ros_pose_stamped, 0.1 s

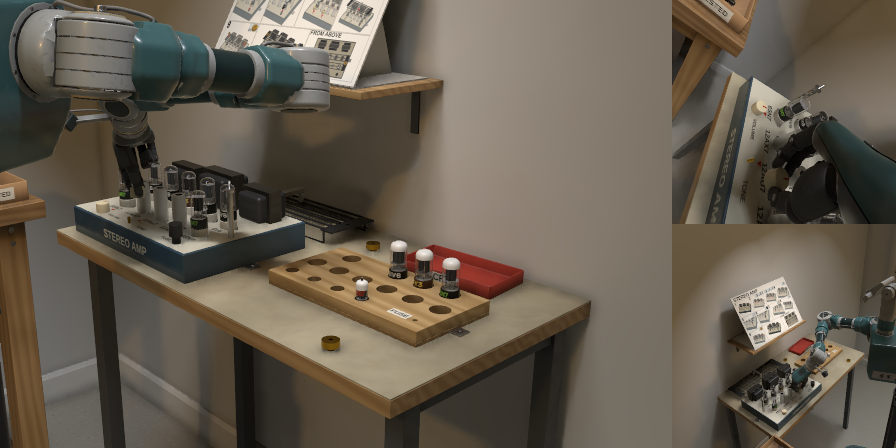R 446 73 931, 13 -15 -98, 72 69 -1, 17, tips 15 30 124, 24 62 125, 6 62 125, -9 40 60, -20 38 55. Base. Camera -825 -877 1361, 87 38 -31, 40 -92 1
pose: {position: {x: 0.4460, y: 0.0729, z: 0.9314}, orientation: {x: 0.390, y: 0.915, z: -0.042, w: 0.091}}
gripper: {position: 0.0169}
thumb: {thumb_x: 0.0154, thumb_y: 0.0302, thumb_z: 0.1239}
index: {index_x: 0.0242, index_y: 0.0624, index_z: 0.1250}
middle: {middle_x: 0.0062, middle_y: 0.0619, middle_z: 0.1250}
ring: {ring_x: -0.0095, ring_y: 0.0397, ring_z: 0.0596}
little: {little_x: -0.0198, little_y: 0.0376, little_z: 0.0552}
base: {forward: 0.0000, left: 0.0000, turn_left: 0.000}

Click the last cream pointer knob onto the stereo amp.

pose: {position: {x: 0.4578, y: 0.0988, z: 0.9169}, orientation: {x: 0.401, y: 0.908, z: -0.048, w: 0.108}}
gripper: {position: 0.0020}
thumb: {thumb_x: 0.0182, thumb_y: 0.0567, thumb_z: 0.1136}
index: {index_x: 0.0217, index_y: 0.0491, index_z: 0.1202}
middle: {middle_x: 0.0056, middle_y: 0.0481, middle_z: 0.1190}
ring: {ring_x: -0.0097, ring_y: 0.0399, ring_z: 0.0589}
little: {little_x: -0.0191, little_y: 0.0375, little_z: 0.0556}
base: {forward: 0.0000, left: -0.0001, turn_left: 0.000}
